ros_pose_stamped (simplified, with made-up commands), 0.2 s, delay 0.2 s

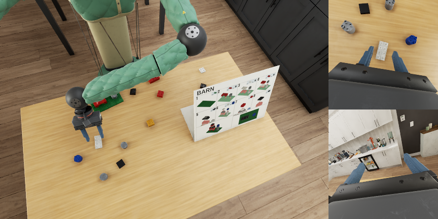R 689 -381 677, 99 15 -7, 14 -98 -14, 110. L 739 -278 53, 55 -7 -83, -14 -99 0, 53. Camera 1038 -111 857, -35 21 -91, 39 92 6
right_pose: {position: {x: 0.6886, y: -0.3813, z: 0.6772}, orientation: {x: -0.732, y: -0.003, z: -0.674, w: 0.098}}
right_gripper: {position: 0.1100}
left_pose: {position: {x: 0.7386, y: -0.2783, z: 0.0533}, orientation: {x: 0.955, y: -0.066, z: 0.289, w: 0.019}}
left_gripper: {position: 0.0534}

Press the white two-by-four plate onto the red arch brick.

right_pose: {position: {x: 0.6888, y: -0.3812, z: 0.6771}, orientation: {x: -0.732, y: -0.003, z: -0.674, w: 0.098}}
left_pose: {position: {x: 0.7506, y: -0.2792, z: 0.0186}, orientation: {x: 0.953, y: -0.083, z: 0.290, w: 0.026}}
left_gripper: {position: 0.0434}
